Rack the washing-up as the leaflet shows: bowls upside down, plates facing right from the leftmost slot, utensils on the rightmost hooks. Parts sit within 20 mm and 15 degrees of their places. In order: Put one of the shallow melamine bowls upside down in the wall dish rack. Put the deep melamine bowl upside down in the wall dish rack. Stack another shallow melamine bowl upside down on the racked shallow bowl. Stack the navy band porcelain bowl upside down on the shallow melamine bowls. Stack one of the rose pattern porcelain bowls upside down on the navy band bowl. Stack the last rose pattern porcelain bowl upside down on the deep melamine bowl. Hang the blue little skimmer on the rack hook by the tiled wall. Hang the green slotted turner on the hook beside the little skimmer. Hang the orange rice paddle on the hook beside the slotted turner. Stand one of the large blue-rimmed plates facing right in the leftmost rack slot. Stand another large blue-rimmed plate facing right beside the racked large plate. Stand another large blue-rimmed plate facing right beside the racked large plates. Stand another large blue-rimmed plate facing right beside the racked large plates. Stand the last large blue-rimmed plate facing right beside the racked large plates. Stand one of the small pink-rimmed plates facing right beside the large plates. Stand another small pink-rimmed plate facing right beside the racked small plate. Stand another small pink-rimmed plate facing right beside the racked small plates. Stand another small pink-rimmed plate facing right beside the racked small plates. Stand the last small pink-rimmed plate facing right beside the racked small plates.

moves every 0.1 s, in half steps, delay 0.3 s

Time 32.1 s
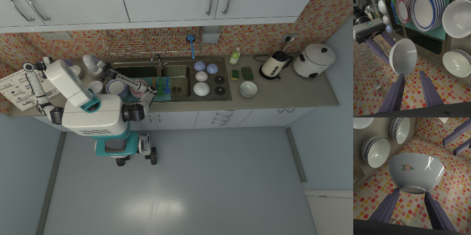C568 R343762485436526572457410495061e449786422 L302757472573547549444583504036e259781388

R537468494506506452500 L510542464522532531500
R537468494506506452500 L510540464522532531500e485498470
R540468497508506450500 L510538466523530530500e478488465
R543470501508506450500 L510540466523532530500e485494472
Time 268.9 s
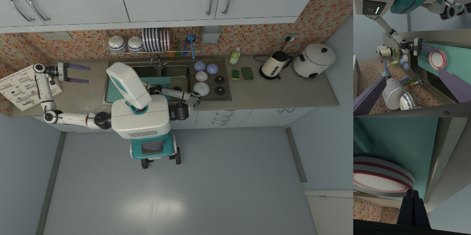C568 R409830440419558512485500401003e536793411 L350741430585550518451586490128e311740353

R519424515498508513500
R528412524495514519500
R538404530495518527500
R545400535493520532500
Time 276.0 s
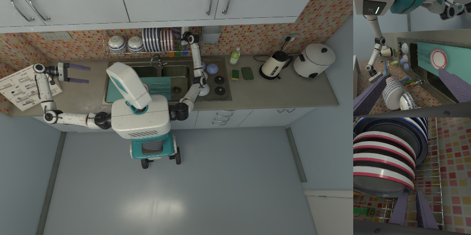C568 R493745542442533575503409542019e542761428 L350741430585550518451586490128e311740353

R513454423532498497500
R506444404538496496500
R496442395542494495500
R478458398543492489500
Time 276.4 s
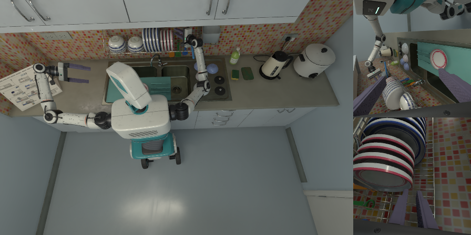C568 R498741535442527577502406534019e550765421 L350741430585550518451587490128e311739353

R459482406541488481500
R433516416538482471500
R412542426536478461500
R403556429535476457500
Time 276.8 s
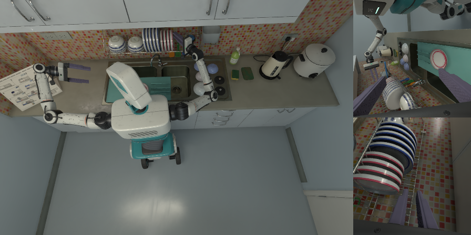C568 R496730510440504580493400500019e562773405 L350741430585550518451587490128e311739353

R399560430535476457500
R399562430533478458500
R401564430533478456500
R401564430533476456500
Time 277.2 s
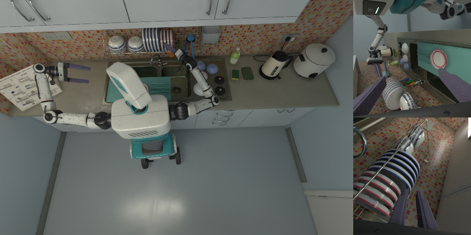C568 R477739493429502570468410470019e565778398 L350741430585550518451586490128e311739353

R403564429533476458500
R405566429533476458500
R407568429531474458503
R415580431526468461500
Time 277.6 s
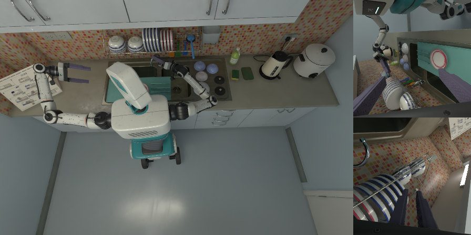C568 R455753478420511559449437442019e563782398 L350741430585550518451586490128e311739353

R426594434522462462500
R434602436518458464500
R439606438516454465500
R442608437514454465500
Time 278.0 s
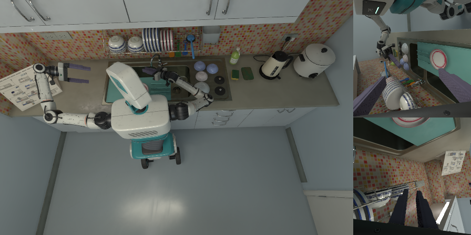C568 R435771462414525544450469419022e556784403 L350741430585550518451586490128e311739353

R445610438514456465500
R454606445513460469500
R466600457510468474500
R483592474506480485500
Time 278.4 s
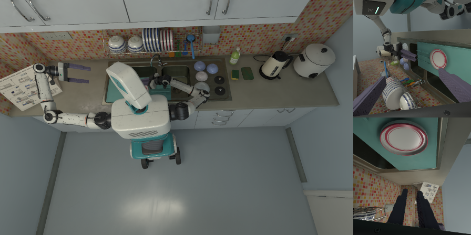C568 R421794448412544518475491404022e550783410 L350741430585550518451586490128e311739353

R498580488503492493500
R505558495
R504536499
R502518502
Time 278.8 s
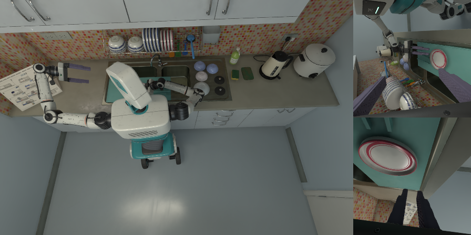C568 R415816440418557504495500400022e541786414 L350741430585550518451586490128e311739353

hold
hold
R496506501
R492516499
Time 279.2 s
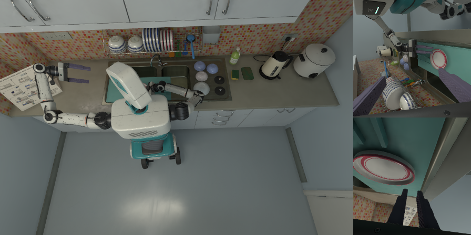C568 R416823440418557504495500400022e542789412 L350741430585550518451586490128e311739353

R486528500
R482536501
R484536501
R490532500
R496522501
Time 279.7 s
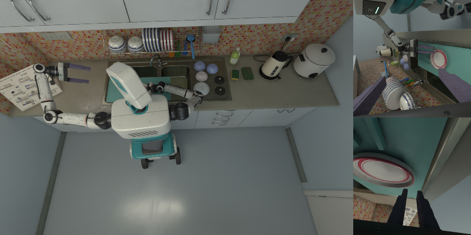C568 R414827440418557504495500400022e540791412 L350741430585550518451586490128e311739353

R498512500
hold
hold
R500500500500500500478
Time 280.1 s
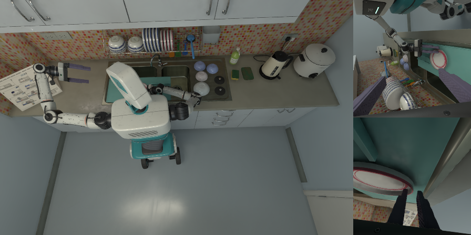C568 R411833440418557504495500400022e537793411 L350741430585550518451586490128e311739353

hold
hold
hold
hold
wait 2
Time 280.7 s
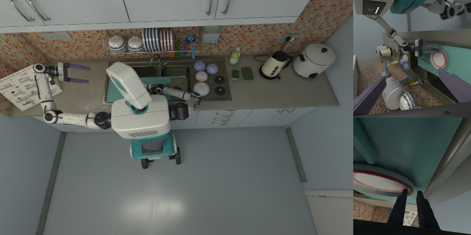C568 R411834440418557504495500400012e537793410 L350741430585550518451586490128e311739353

hold
R500492502
R502482502
R503466504
R507450505499504504500
R514430512498510511500
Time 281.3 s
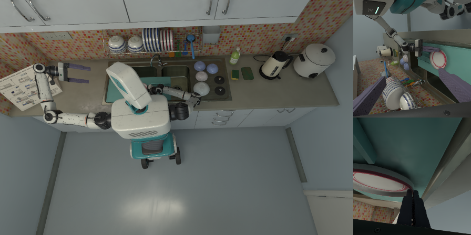C568 R411834440418557504495500400003e537793411 L350741430585550518451586490128e311739353

R524418520497514517500
R533408527494518523500
R540404532493522528500
R542400533493524530500e552480475
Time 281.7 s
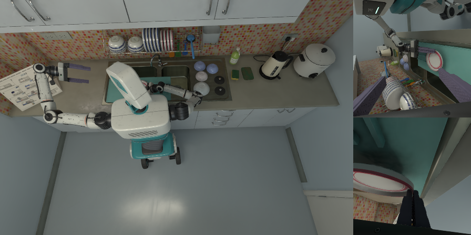C568 R413823442416555507491498400003e540791411 L350741430585550518451587490128e311739353

R544400533493524530500
R545400535491524530500
R545400535491524530500
R547400535493524528500
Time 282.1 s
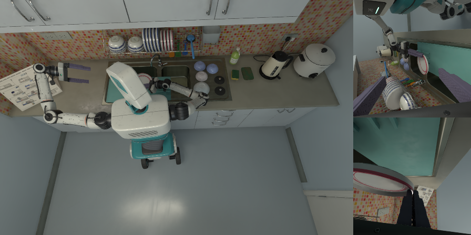C568 R422802448409538519476490403003e551787406 L350741430585550518451587490128e311739353

R549402536493524528500
R553408536487524531500
R561416534483522531500
R571426534479520532500
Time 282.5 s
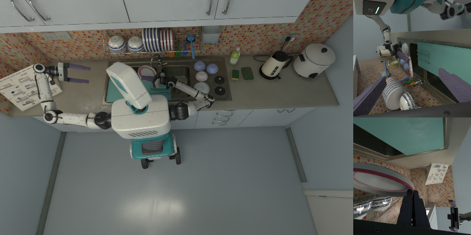C568 R432779456408520534462476411003e559784400 L350741430585550518451587490128e311739353

R579434533477518532500
R583438534474518535500
R585440534472516535500
R585442534473516533500
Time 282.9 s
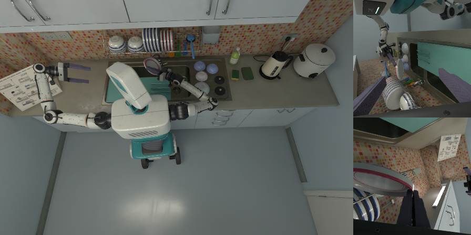C568 R446760464412505548455455423003e565782394 L350741430585550518451587490128e311739353

R585442534473518533500
R587442534472516535500
R587442536472516535500e510494476
R587442536473518533500e501506484
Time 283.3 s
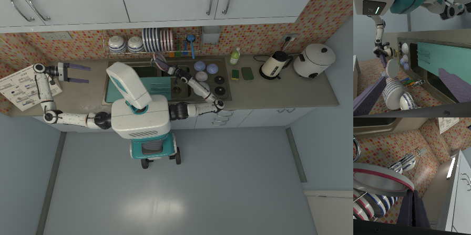C568 R465747471419495559462429441003e573775385 L350741430585550518451587490128e311739353

R587446536473518533500e500506490
R578450531475514531500e499504496
R567456525478512526500e498500502
R550470520485510519500e500500502
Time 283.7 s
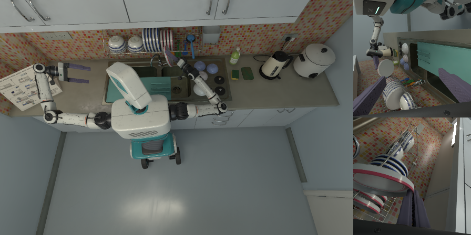C568 R484734479429489570477410463003e576773380 L350741430585550518451587490128e311739353

R530482511492508512500
R513490506
R502496502500500502500
hold
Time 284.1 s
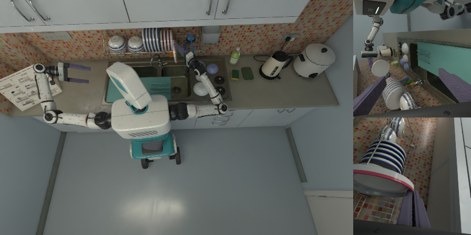C568 R499725484438489578493402481003e577772379 L350741430585550518451586490128e311740353

hold
hold
hold
R499496520496500503500
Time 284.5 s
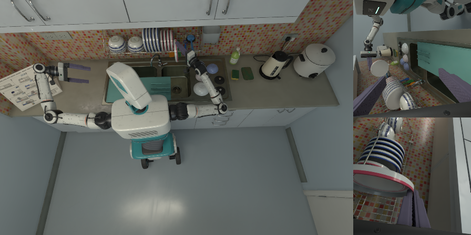C568 R501724485440489579495402482003e577772379 L350741430585550518451586490128e311740353

R500490545490502504500
R503486564489502504500
R505486576487500504500
R502488583485500505500
R499492587485502505500
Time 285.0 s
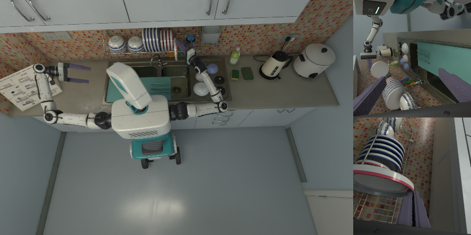C568 R501723490440491580497401486003e577769384 L350741430585550518451586490128e311740353

R495500588487502504500
R493508587488502502500
R495516580486502500500
R496524572482502499500
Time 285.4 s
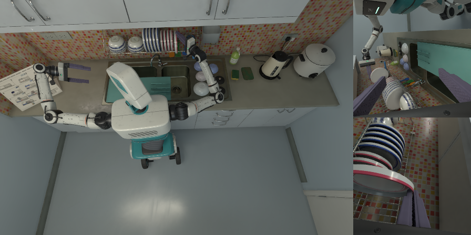C568 R501720508440498580500400497003e569767401 L350741430585550518451586490128e311740353

R496532562480500499500
R498536557478500500500
R501540553478502500500
R502538544478502500500
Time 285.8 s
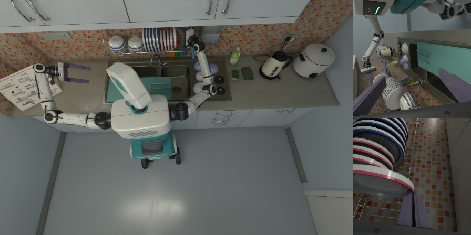C568 R500724526441507580500400509003e559764415 L350741430585550518451586490128e311740353

R500540535478502500500
R502540526478502500500
R503538518478502502500
R502534514482502503500
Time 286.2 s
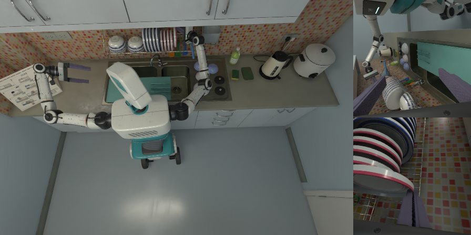C568 R500732537441521578500403526003e550759423 L350741430585550518451586490128e311740353

R499530508488502502500
R498522502
R498518500
R500516500
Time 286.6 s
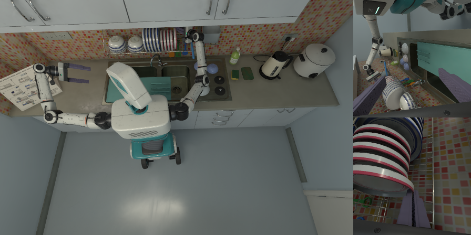C568 R500741542441533574501409541003e546756427 L350741430585550518451586490128e311740353

R498512500500500500500
R496510501
R494510501
R494510501497500496500
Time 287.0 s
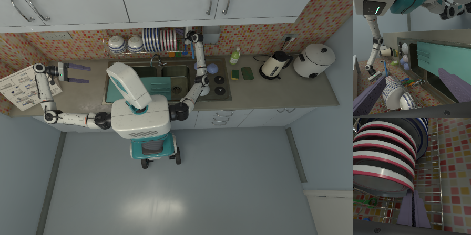C568 R500745542441534574502410543003e546757426 L350741430585550518451586490128e311740353

R494510501
R494510501
hold
R496510501
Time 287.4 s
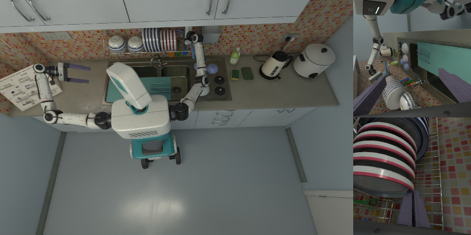C568 R499745542441534574501409543003e545757427 L350741430585550518451586490128e311740353

hold
hold
R498506500
R500502500500500500517
hold
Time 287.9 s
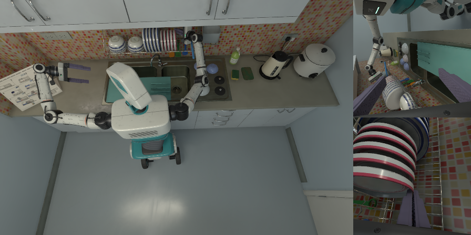C568 R498745542442534574501410543003e545757427 L350741430585550518451586490128e311740353

hold
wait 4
R500498500
R502498500
R508498499
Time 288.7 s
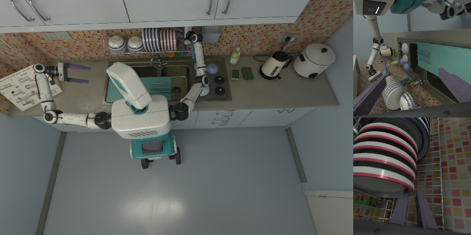C568 R498746542442534574501410543020e545757427 L350741430585550518451586490128e311740353

R515498495
R526494485504500499500
R531484470510500498500
R525468445522498498500e559526451
R515452420532498497500
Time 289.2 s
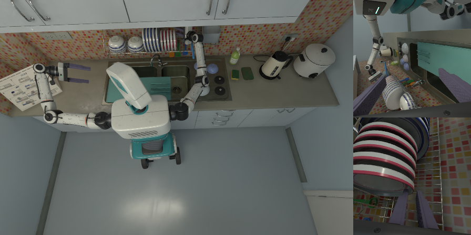C568 R500745542442534574501410543020e546757426 L350741430585550518451586490128e311740353

R506444404540498495500
R500440396542496495540
R496450393534496496540
R492462392524496498540
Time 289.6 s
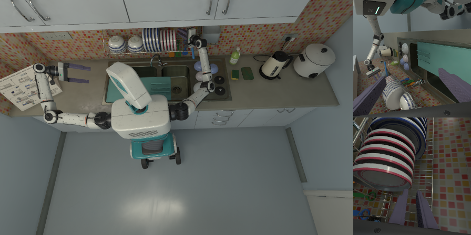C568 R506738530442524578499404528020e558763415 L350741430585550518451587490128e311739353

R486482393512496498540
R482498396502498500540
R478506398496498501540e532488424
R477510404494498501540e507522448
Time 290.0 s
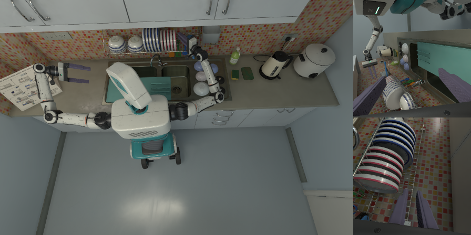C568 R505728507442505581495400503021e573766396 L350741430585550518451587490128e311739353

R488510429494498501540
R495506456496500499538
R499502480
hold
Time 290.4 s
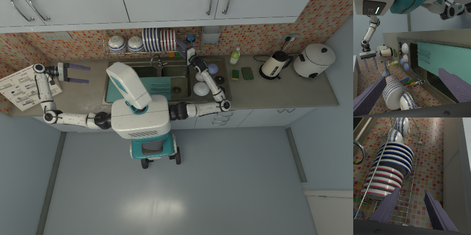C568 R501728484441506581495400503072e580764379 L350741430585550518451587490128e311739353

hold
hold
hold
hold
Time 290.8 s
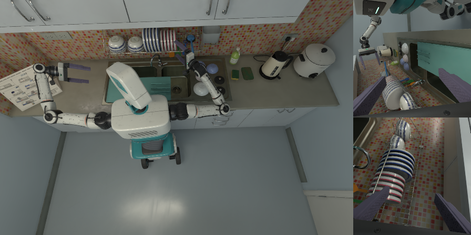C568 R500729478441507581494400505110e579768377 L350741430585550518451586490128e311739353

hold
hold
hold
hold
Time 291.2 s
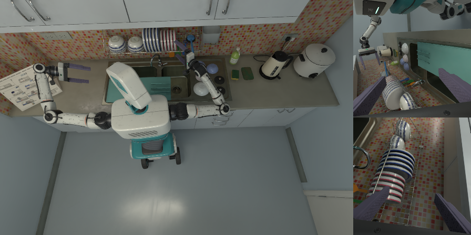C568 R500729478441507581495400505110e579768377 L350741430585550518451586490128e311739353

hold
hold
hold
hold
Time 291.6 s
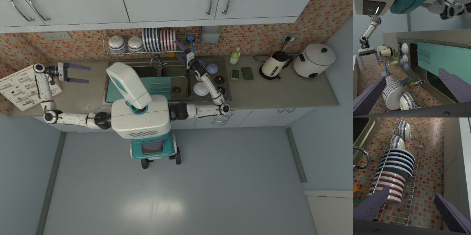C568 R500729478441507581495400505110e579768377 L350741430585550518451586490128e311739353

done
